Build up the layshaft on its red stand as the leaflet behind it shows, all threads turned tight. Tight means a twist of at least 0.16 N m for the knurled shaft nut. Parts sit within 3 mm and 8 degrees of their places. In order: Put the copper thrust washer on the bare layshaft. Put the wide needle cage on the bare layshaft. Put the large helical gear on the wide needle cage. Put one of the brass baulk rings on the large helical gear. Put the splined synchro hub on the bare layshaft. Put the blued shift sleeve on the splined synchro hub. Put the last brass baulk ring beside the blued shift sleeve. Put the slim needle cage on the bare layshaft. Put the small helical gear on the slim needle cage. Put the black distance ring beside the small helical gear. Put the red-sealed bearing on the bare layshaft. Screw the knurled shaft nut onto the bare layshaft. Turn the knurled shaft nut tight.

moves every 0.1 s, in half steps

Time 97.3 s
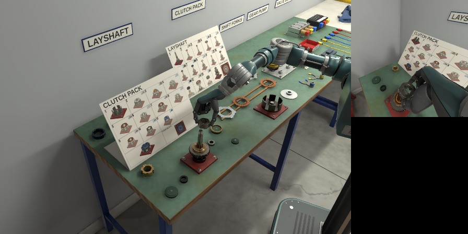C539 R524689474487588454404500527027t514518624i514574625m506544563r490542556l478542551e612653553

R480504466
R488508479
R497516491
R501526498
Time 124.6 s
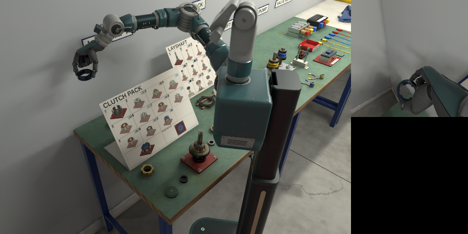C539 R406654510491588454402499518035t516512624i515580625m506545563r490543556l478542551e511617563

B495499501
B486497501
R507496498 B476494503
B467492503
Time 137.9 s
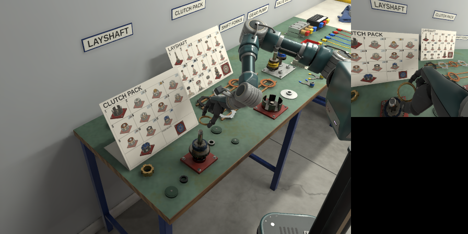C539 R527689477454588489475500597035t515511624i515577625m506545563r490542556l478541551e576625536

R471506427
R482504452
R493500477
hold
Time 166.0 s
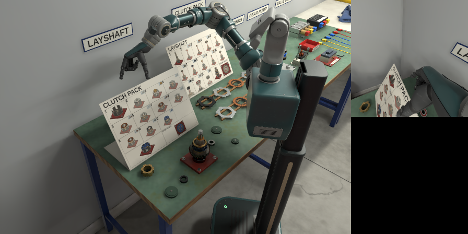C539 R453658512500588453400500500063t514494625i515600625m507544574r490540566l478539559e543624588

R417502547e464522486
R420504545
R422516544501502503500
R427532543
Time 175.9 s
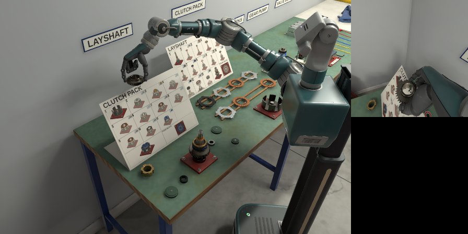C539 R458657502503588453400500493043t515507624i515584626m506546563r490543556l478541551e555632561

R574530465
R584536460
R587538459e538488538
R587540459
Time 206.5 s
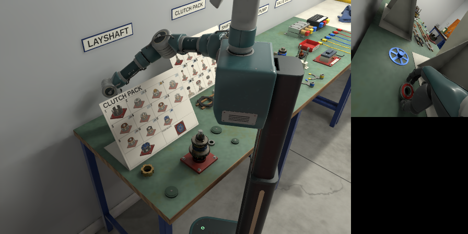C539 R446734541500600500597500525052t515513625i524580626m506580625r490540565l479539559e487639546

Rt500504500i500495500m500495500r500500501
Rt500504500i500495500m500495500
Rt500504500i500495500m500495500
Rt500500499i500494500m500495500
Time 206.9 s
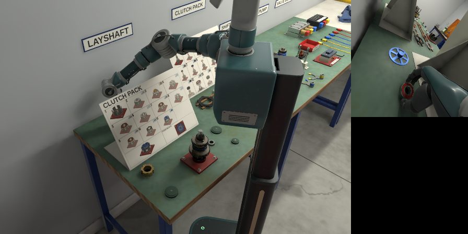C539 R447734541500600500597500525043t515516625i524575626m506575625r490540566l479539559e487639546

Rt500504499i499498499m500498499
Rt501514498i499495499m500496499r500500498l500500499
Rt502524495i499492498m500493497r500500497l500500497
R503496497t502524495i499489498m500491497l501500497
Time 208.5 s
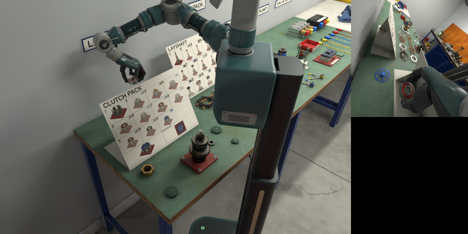C539 R449676538499600500597501524040t515519624i524574626m507574625r490541557l478541551e497606557

R537402464e524438504
R549414453r500502499e527436500
R562436440e527444500
R574456429
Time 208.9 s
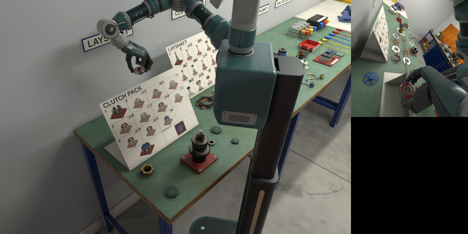C539 R460660528499600500597501524040t515519624i524574626m507574625r490543556l478542551e503593557

R580478423
R580494421
R580502421
R581504419
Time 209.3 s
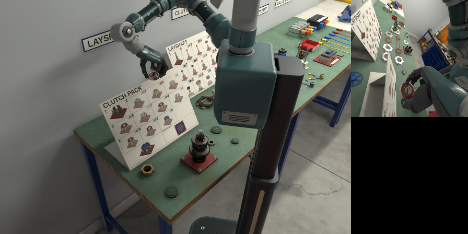C539 R477658512499600500597500524040t515519624i524574626m507574625r490543556l478542551e506590558

R581510419e493488489
R581520419
R579528420e473506481
R578536422e462518475
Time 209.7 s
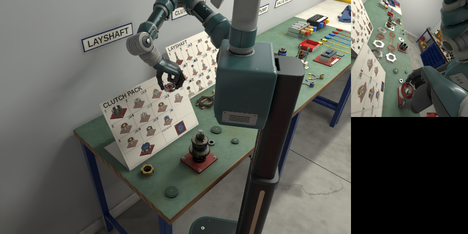C539 R493663496499600500597500524040t515519624i524574626m507574625r490543556l478542551e502588555

R575542424
R575546426498500499500
R572550427
R572556427
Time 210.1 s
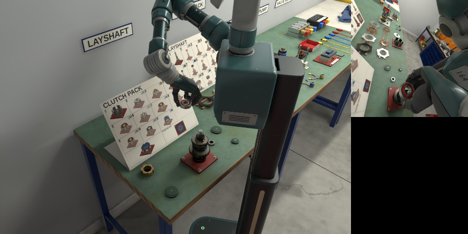C539 R509673481499600501597500524040t515519624i524574626m507574625r490543556l478542551e491591545

R570558428498500499500
R566558433
R551546447
R535530463e471518453
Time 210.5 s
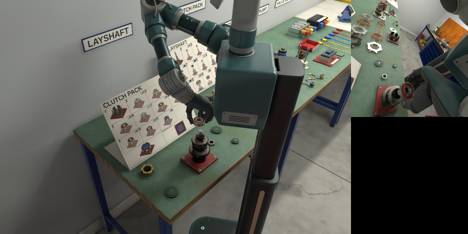C539 R520683469500600501597500525040t515519624i524574626m507574625r490543556l478542551e478597529

R519514481
R507506492
hold
R501500496
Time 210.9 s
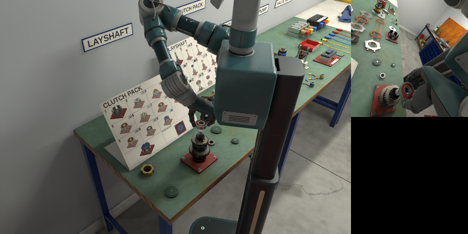C539 R522684468500600500597500525040t515519624i524574626m507574625r490543556l478542551e476598525

hold
hold
R501500496
R502502494
hold
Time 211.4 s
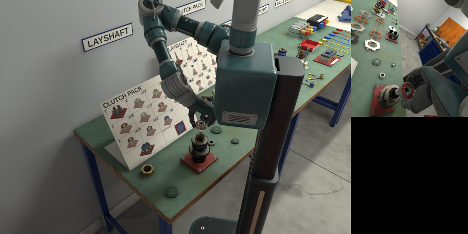C539 R522685468500600499597500525040t515519624i524574626m507574625r490543556l478542551e476598525

hold
hold
R502516507
R501532515
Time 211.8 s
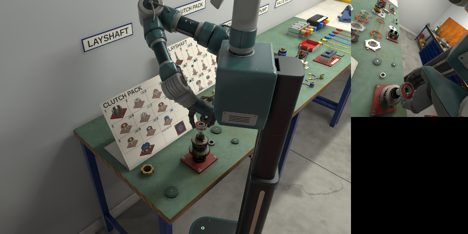C539 R522687469500600500597500525040t515519624i524574626m507574625r490543556l478542551e476599525

R501540511
R501542503502500501500
R501540496
R501534496
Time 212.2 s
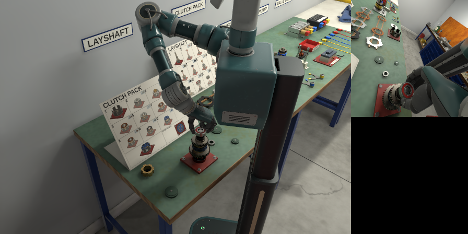C539 R522696470500600500597500525040t515519624i525574626m507574625r490543556l478542551e474605524

R503524499500500500500
R503516499
R501508498
hold
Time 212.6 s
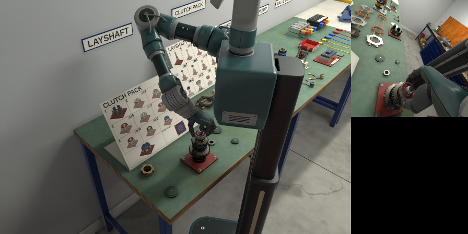C539 R522699470500600500597500525040t515519624i525574626m507574625r490543556l478542551e473608523

hold
Rt502517497i498490498m499491498
Rt501506499i499497499m500497499
Rt500499500i500501500m500501500
Rt500499500
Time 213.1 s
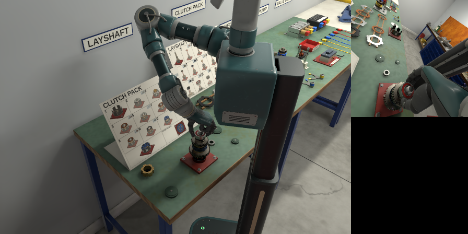C539 R522699470500600500597500525042t515517624i524575626m506575625r490543556l478542551e473608523

Rt500499500i500502500m500502500
Rt500498500i500502500m500502500
Rt500495500i500507500m500506500r500499501l500499501
R503500497t500491500i500510500m500510500r500499502
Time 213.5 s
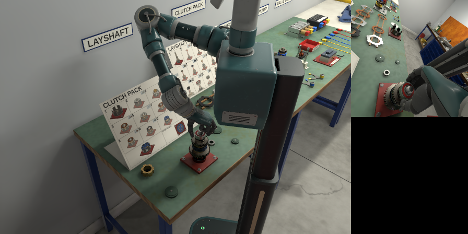C539 R522699470500600500597500525051t515514624i524580626m506579625r490542556l478541551e473607523

Rt500493500i500508500m500508500r500498506l501498505
Rm500504500r500499504l501499504
Rr500497504l501498504
Ri499500500r500499505l500499504
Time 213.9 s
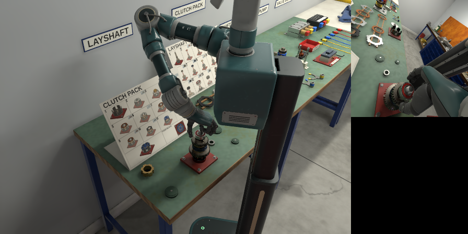C539 R522699470500600500597500525062t515508624i524586626m506585625r490540562l479539556e473608523

R501496498l500500504
R501486498
R503470497
R503446497r500500501
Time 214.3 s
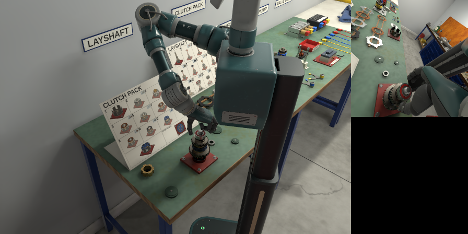C539 R522694470500600500597500525063t515508624i523586626m506585625r490540565l478539559e474605524

R503428499
R503436499
R503456499
R501480496
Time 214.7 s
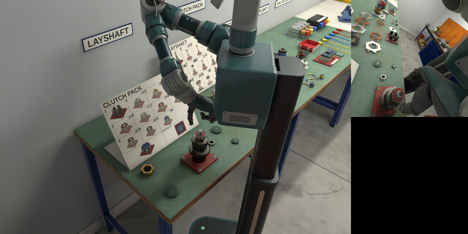C539 R522682470500600500597500525063t515508624i523586626m506585625r490540566l478539560e478597528

R501494496
hold
hold
hold
B494500497
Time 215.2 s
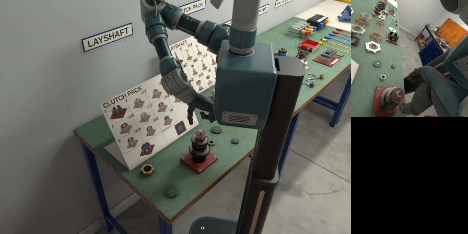C539 R522682470500600500597500525063t515508624i523586626m506585625r490540566l478539560e478597528

B484500492
B472501487
B462502482
B453503477
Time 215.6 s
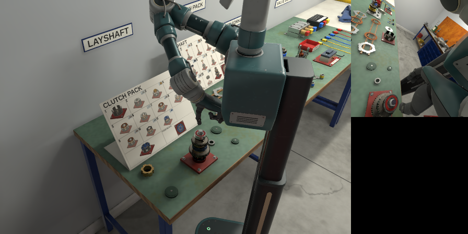C539 R532682469500600500598500521063t515508624i523586626m506585625r490540566l478539560e490597528

B446503473
R499500497 B441504470
B438504469
B436504468
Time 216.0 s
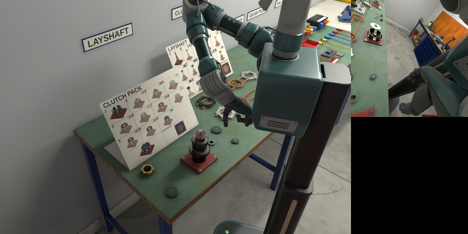C539 R558682465500600500599500513063t515508624i523586626m506585625r490540566l478539560e521597527

B437504469
B440504470
B446503472
B452502476
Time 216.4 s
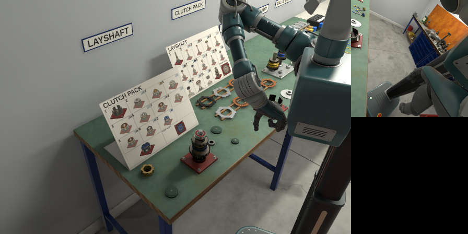C539 R584682458500600500600500504063t515508624i523586626m506585625r490540566l478539560e553597524

B460502480
B470502485
B481501490
B492500496
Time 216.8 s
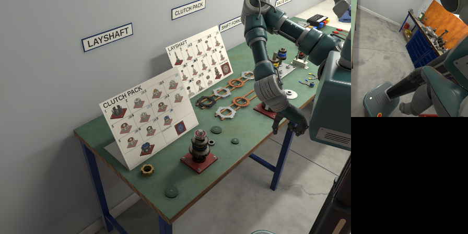C539 R598682453500600500600500499063t515508624i523586626m506585625r490540566l478539560e570597521

hold
hold
R487508506t500504500i500496500m500497500 B499500500
R477518513t500506500i500499500
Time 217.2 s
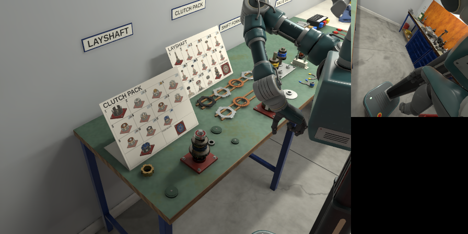C539 R596683454500600500600500499061t515508624i523585626m506585625r490540566l478539560e571597521

R457530528500506500500t500502500m500498500
R436542540500514500500t500503500i500499500m500498500
R423550550500522500500t501511499i500494499m500494499r500501498l501500498
R421552550502528501500t500501500i500500499m500499500r500501500l501500500
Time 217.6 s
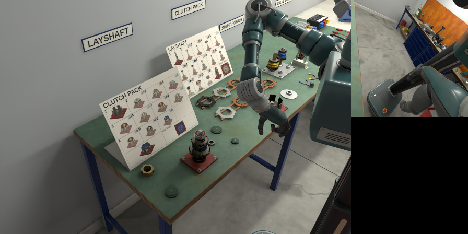C539 R585691462501600499599499490052t515514624i523582626m506581625r490540566l479539559e576603528

R421550548502530501500t500497500i501500500m500501500r500500501
R423548549502530501500i500502500
R423550549499530502500t500497500
R423550549499530502500e510532514
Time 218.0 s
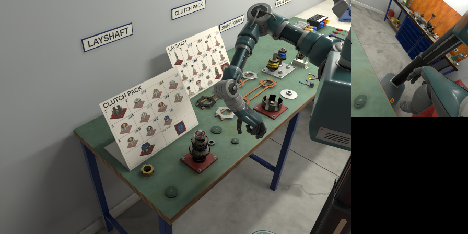C539 R568702474501600500595499468055t515512624i524582625m506582625r490540566l479539560e580611534

R423550549502530501500e501532504
R423550549502530501500e497538501
R423550549499530502500e494542498
R423550549499530502500
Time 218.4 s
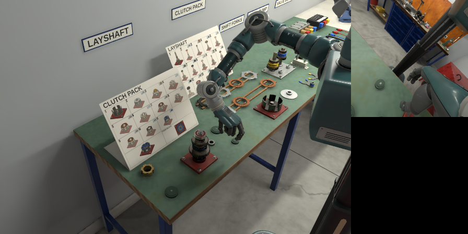C539 R551713485501600499585499447055t515512624i523582625m506582625r490540566l479539560e580618534

R429558544501530503500
R437562538502530501500
R458554524502524501500
R480540510501518503500
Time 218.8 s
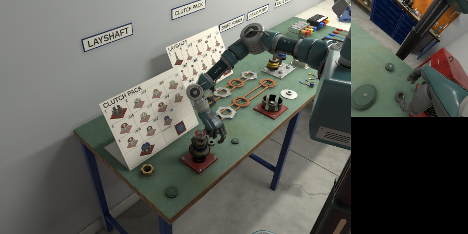C539 R538726494501600500572499431055t515512624i523582625m506582625r490540566l479539560e577629531

R496520501
R501506498
hold
R501500496500500500500
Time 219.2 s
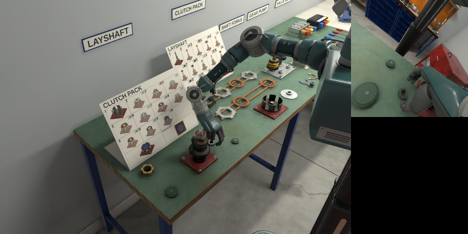C539 R537728494500600500570500428055t515512624i523582625m506582625r490540566l479539560e577631531

R501502498t500503500i500497500m500497500
R499514497t500505500i500495500m500495500
R499526497t500505500
R499528496t500504500i500495500m500495500
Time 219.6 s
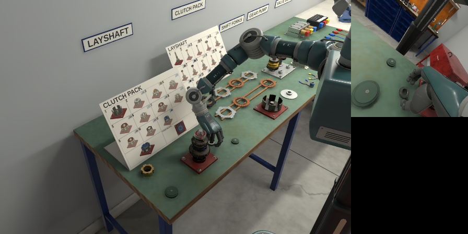C539 R537731494500600500569499428047t515516624i523578625m506578625r490540566l479539560e577633530

R501522498t500499500i500500501m500499500
R501512498t500504499i500498500m500498499r500500499l500500499
Rt500501500i500498500m500498500l500499500
Rt500502500i500498500m500499500
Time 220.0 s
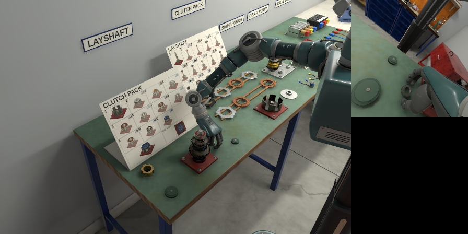C539 R537734494500600500569500428042t515518624i523576625m506574625r490540566l479539559e576635529

Rt500508500i500496500m500497500r500500498l500500499
Rt501514498i500493499m500494499r500500497l501500497
Rt501515498i499492499m500493499
R504502495t501513498i499493499m500494499r500500497l501500497
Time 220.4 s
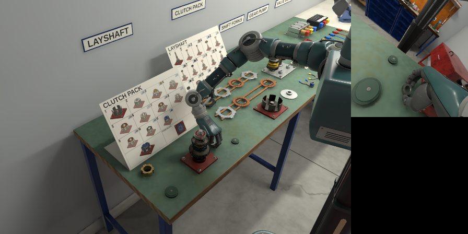C539 R537734494500600500569500428027t516527623i523570625m506569624r490540563l479539557e576635529

Rt500509498i500494499m500495499r500500497
R503500497t500509498i500493499m500495499l500500498
Rt500510498m500495499r500500497l500500498
Ri499493499m500495499l500500498
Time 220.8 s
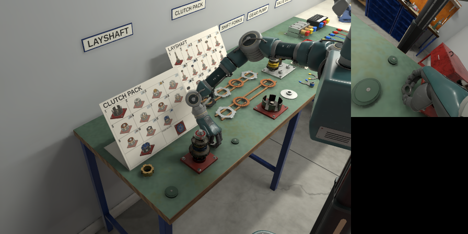C539 R537734494500600500569500428026t515527623i524569625m506567624r491540560l479539554e576635529

Rt501511498m500494499r500501497l500501498
hold
R501498496t501512497i499493498l500501499
R501482496r499501499l500501499
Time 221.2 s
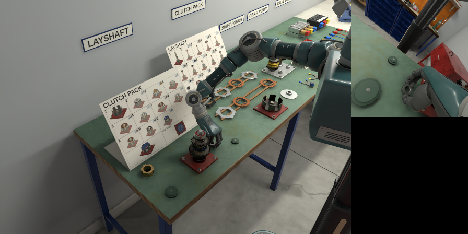C539 R537734494500600500569500428025t515527624i524569625m506567625r491541557l479540552e576635529

R501460498
R501428498
R501402498i499493499r500501499l500501499
R501386496
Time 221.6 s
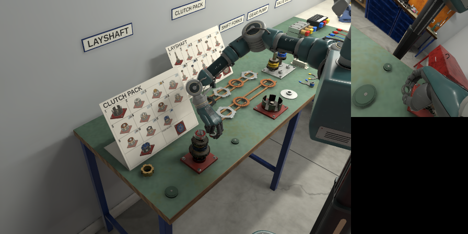C539 R537717494500600500569500428025t515527624i524569625m506567625r490542557l478541551e579626533

R501384496
R501386498e519430513
R501388498e518432508
R501388498
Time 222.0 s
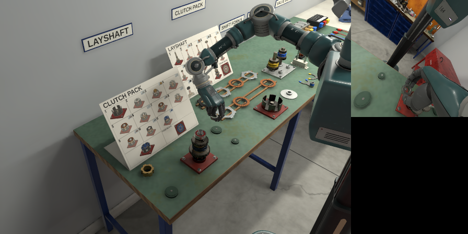C539 R537693494500600500569500428025t515527624i524569625m506567625r490542556l478542551e583611536

R501394496
R501416496
R503446497
R501474498
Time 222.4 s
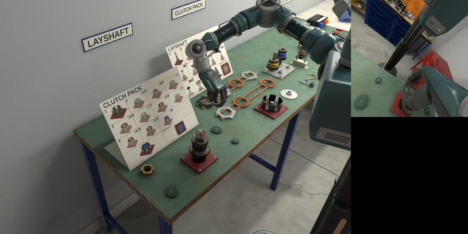C539 R537678494500600500569500428025t515527624i524569625m506567625r490542556l478542551e587602537

hold
hold
R501500496
hold
R501500496500498500500
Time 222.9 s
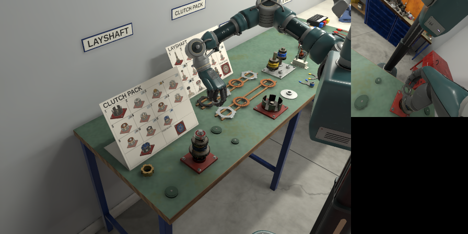C539 R537677494500600500569500428025t515527624i524569625m506567625r490542556l478542551e587602537

R499502497500492500500
R499506497500482500500
R496508499500474500500e478502484
R494512500500466500500e471500478
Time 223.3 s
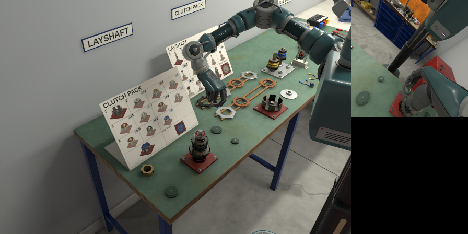C539 R536679495500600499579499439025t515527624i524569625m506567625r490542556l478542551e584603535

R490512499502456501500e465502472
R489514496502448501500e461502466
R485512495500440500500e458502461
R483512494500432500500e455500456
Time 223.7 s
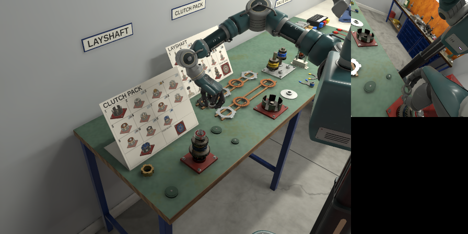C539 R533682495500600500597499475025t515527624i524569625m506567625r490542556l478542551e576603528

R482510492502424501500e457494452
R481508487502416501500e459492451
R478504484502406501500e464488450
R477502480500396500500e473482455
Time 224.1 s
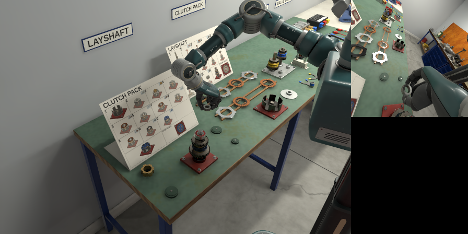C539 R528684493500600501592499539025t515527624i524569625m506567625r490542556l478542551e568601519

R477498474499388502500e479474460
R479494468499380502500
R481488462502374501500
R484486459500374500500e510474501
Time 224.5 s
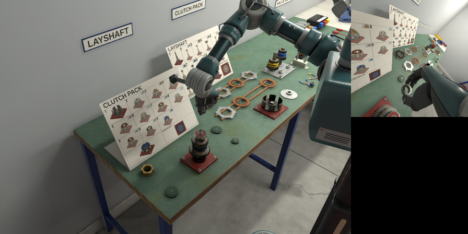C539 R523682486500600501527499596025t515527624i524569625m506567625r490542556l478542551e566594512

R488486460500378500500e521480519
R492484461500384500500e529490535
R496482461499392502500e534496543
R497484463499404502500t502512497m500494498r500501499e536504550
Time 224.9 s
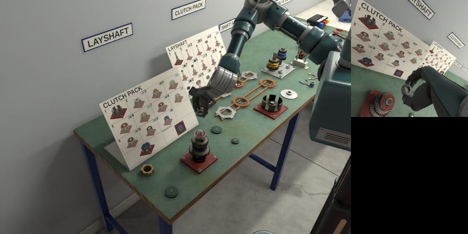C539 R522679478500600500447500585025t515527624i524569625m506567625r490542556l478542551e571591518

R498484468500416500500e536512550
R499484472500428500500e536516545
R500486475500440500500e534516543
R501488477500448500500e529518535
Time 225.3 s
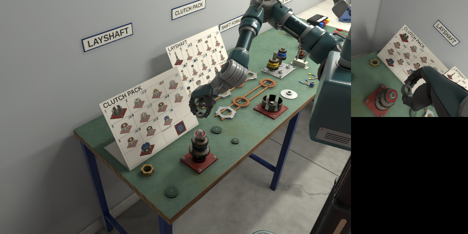C539 R521676473500600500413500549025t516527624i524569625m506566625r490543556l478542551e578594527

R502488480499456502500e526514530
R501490484497466501500e524510525
R502492488498474499500e518508516
R501494490500480500500e513508513
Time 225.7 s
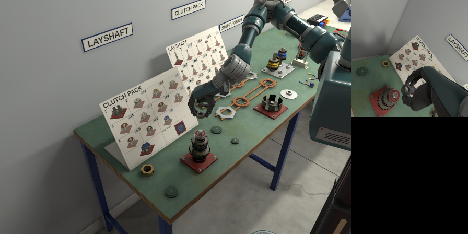C539 R521674470500600500403500526025t516527624i524569625m506566625r490543556l478542551e583596532

R501494492500486500500
hold
R501498496
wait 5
R501500498
hold
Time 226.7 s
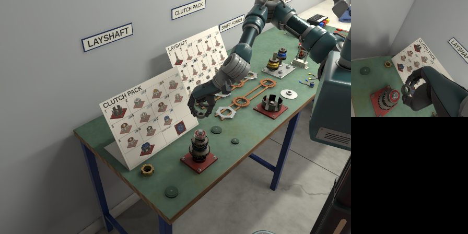C539 R521674470500600500402500522025t516527624i524569625m506566625r490543555l478542551e584596533

hold
R501498498
hold
R501500498
R501506498500494500500t500512497
R501512498500488500500
